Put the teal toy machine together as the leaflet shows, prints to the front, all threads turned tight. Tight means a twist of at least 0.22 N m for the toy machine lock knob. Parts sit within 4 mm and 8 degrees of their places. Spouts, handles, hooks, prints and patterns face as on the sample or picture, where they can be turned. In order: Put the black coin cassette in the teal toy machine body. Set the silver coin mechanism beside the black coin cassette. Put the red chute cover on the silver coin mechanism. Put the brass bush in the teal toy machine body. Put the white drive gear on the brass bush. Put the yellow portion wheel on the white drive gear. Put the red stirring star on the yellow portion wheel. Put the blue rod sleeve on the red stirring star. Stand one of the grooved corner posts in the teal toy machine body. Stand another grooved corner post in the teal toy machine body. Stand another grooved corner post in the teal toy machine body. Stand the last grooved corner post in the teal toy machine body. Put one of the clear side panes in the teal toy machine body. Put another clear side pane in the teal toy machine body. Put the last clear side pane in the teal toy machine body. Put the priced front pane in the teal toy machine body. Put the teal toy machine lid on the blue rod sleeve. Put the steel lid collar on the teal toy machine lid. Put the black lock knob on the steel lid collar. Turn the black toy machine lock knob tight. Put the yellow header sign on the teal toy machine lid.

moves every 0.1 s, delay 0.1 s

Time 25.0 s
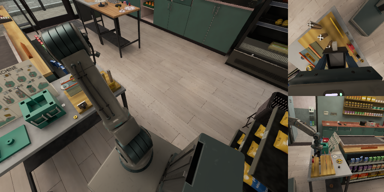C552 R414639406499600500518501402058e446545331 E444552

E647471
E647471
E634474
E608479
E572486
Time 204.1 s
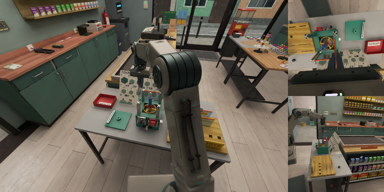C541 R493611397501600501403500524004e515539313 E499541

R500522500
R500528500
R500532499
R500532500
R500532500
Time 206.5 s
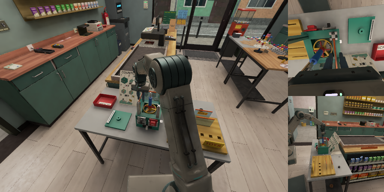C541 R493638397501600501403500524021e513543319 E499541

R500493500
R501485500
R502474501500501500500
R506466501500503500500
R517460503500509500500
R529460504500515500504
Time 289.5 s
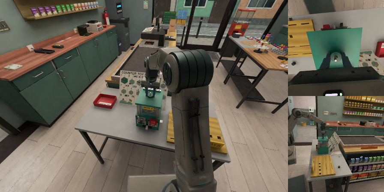C541 R508628394500600501403500523036e521538313 E499541

R502502503
R501502501
R501503499
R501503498
R500502498
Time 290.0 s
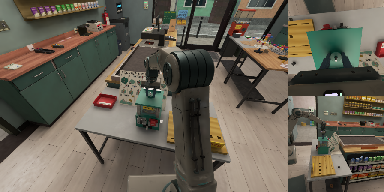C541 R509628393500600501403500523036e522537312 E499541

hold
R500503499
hold
R501503499
R502502498
hold
R502503497
R503502496
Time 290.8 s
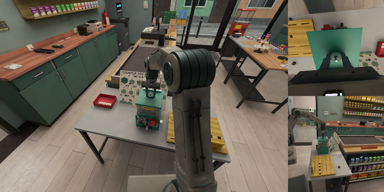C541 R509628393500600502403500523036e522537311 E499541

R503502495
R503503494499501500500
hold
R501502497
R501503498499500499500
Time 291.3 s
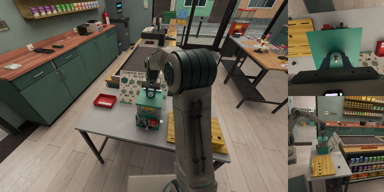C541 R509628392500600503403499523036e522536310 E499541

R500502499500500499500
R500501500
R500500501
R500499501
R500500501
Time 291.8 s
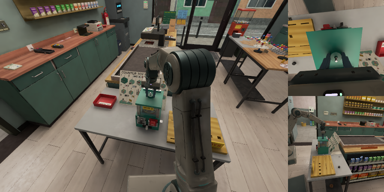C541 R508628393501600503403500524036e522537311 E499541

R500501501
R499502504
R500502504
R501502503
hold
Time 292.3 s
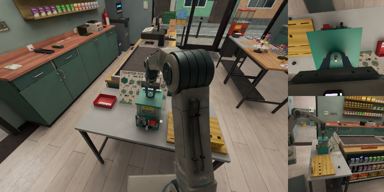C541 R508628394501600502403500523036e521537313 E499541

R501503504
R502503504
R502503503
hold
R501503502501500500500
R501503501
R500503500500500501500
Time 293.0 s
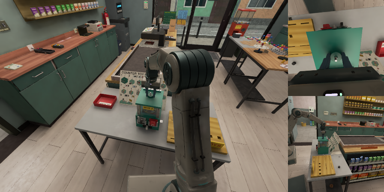C541 R509628394500600502403500523036e522537312 E499541

R496502499
R496500500
R496499500
R496499501
R495501501
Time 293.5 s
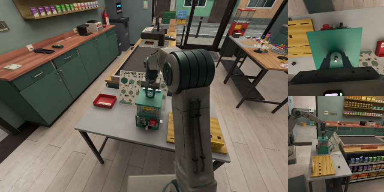C541 R508628393500600502403500524036e521537312 E499541

R494502501
hold
R494503502
R493503502
R494503502
R496503501500499501500
R497503500
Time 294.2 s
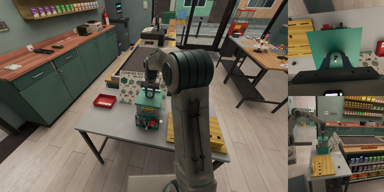C541 R507628394500600502403500524036e521537312 E499541

R499503499
R500503498
R502503498500500501500
R502503499500501500500
R502502499500502500500
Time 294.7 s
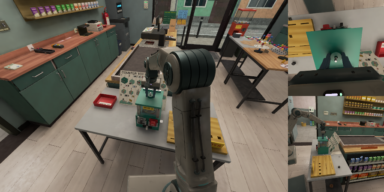C541 R508628393500600502403500523036e522537311 E499541

R502503500
hold
R501503500
R501502501
hold
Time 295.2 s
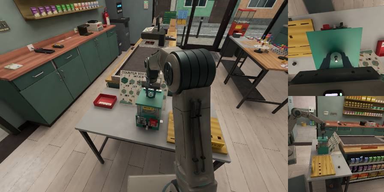C541 R509628393500600503403500525036e522537311 E499541

R501503502
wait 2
R502502502
R503503503
R504503503
R505502503
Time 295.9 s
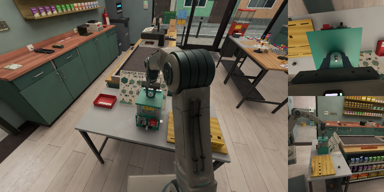C541 R509628394500600502403500525036e522537312 E499541

R506503504
R507503504
R507502503
R506501502
R505499501501501500500
R503499500
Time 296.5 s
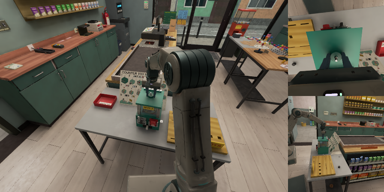C541 R509628394500600502403499525036e522537312 E499541

R502500499
R501501499500501500500
R501502499
R501503499
R500503499500500500500
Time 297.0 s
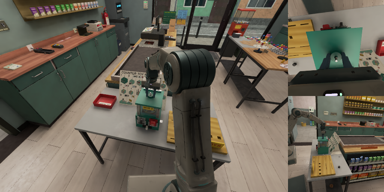C541 R509628393500600502403499526036e522537312 E499541

R499503499
R499502500500499500500
R499503500
R500503499500499500500
R501502498
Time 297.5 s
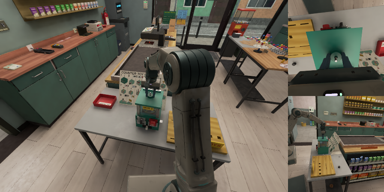C541 R508628393500600502403499524036e522537312 E499541

hold
R501503498
R502503497
hold
R502503495
R502502494
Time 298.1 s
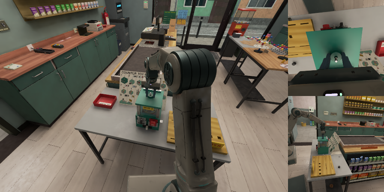C541 R508628393500600503403499524036e522536311 E499541

R502503493
R500499499500500500500
hold
hold
hold
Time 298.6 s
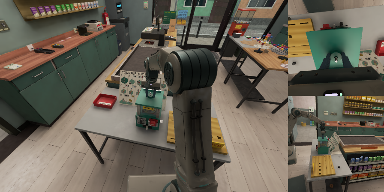C541 R508628393500600504403499524036e522536310 E499541

hold
R501499499499500500500
R501501499497500500500
R501502499496499500500
hold
R500499500501500500500
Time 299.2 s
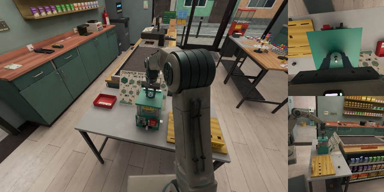C541 R508628393500600501403500524036e522537312 E499541

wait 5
R500500500
R500501500
R500503500
hold
hold
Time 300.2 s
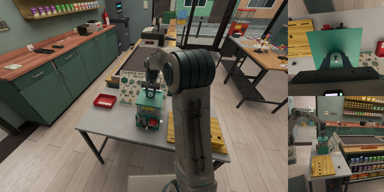C541 R508628393500600502403500524036e522537312 E499541

hold
hold
R501503500
R500503499
hold
R499503500
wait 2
R500503501
hold
R501502501
R501503500
R502503500
R501503499
R501503499
R501503498
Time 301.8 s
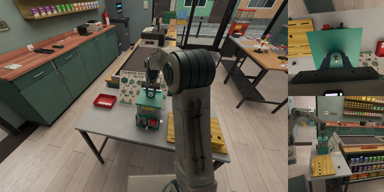C541 R509628393500600502403500523036e522537312 E499541

hold
R500503497
hold
R499502497
R499503497
R498503497
R497503497
R497503498
R498503499
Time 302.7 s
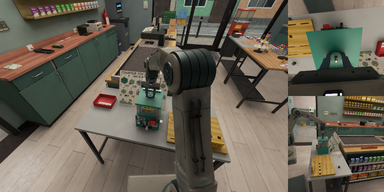C541 R508628393500600503403500524036e521536311 E499541

hold
R497503500
R498503501
R499503501
R500503502
hold
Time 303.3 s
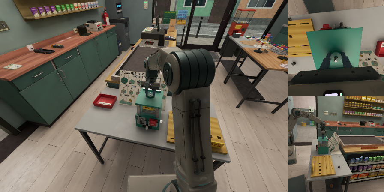C541 R508628393500600503403500524036e521537312 E499541

R501503501
R502503501
R503503500
R503503500
R503503499
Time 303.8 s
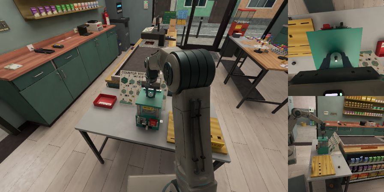C541 R509628393500600503403500523036e522537312 E499541

R503503499
R504503498500501500500
R504503498
R504503498
R505503497
R505503495
hold
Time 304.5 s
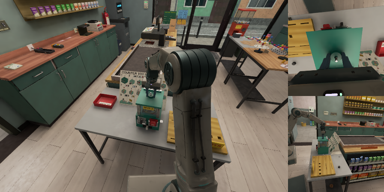C541 R509628393500600503403499524036e522536311 E499541

R504503495
R502503497
R501503499
R499503500
R499503501499499500500
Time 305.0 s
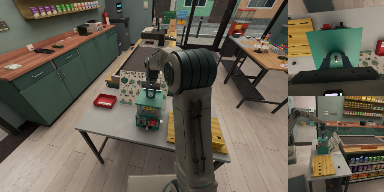C541 R509628393500600504403499524036e522536311 E499541

R498503502
R499503502499499500500
R498503501499499500500
hold
R499503500500499500500
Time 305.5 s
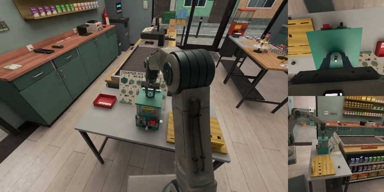C541 R508628394500600503403499522036e522537312 E499541

R498503501
R497503501
hold
R496503501
R495503501
R494503502
R493503502
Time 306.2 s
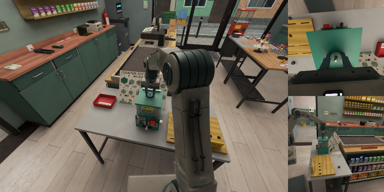C541 R508628394500600502402500522036e521537312 E499541

R491503503
R493503502
R496503501
R497503500
R498502499
R499501499500500500500
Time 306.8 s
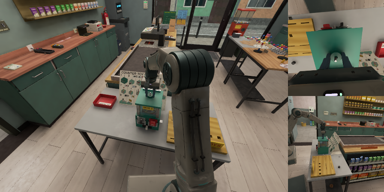C541 R508628393501600502402500522036e521537312 E499541

R501500499500501500500
R501500499
R502501499
R502502500
R502502500
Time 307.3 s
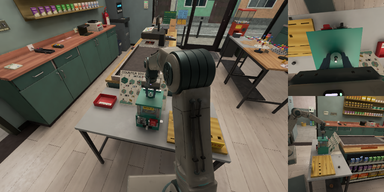C541 R508628393501600502403500523036e522537311 E499541

R504502499
R505503498
R504503498500501500500
R504503497
hold
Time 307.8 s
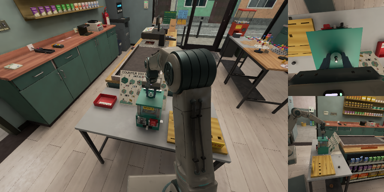C541 R509628393501600503403500523036e522536311 E499541

R505503497
R504503498
R503503499500500500500
R502503499
R502502500
R500501500500500500500
